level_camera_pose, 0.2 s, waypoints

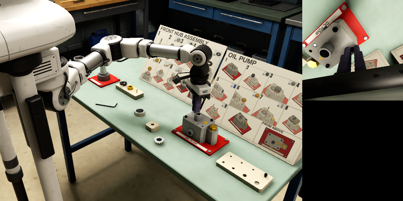R 180 623 986, 0 100 -1, -31 1 95, 9. Base. Camera 717, 0 51 86, 100 -1 0
R545656497500600499469501595009 B500500500

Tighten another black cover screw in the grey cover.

R545656497501600500516500599000
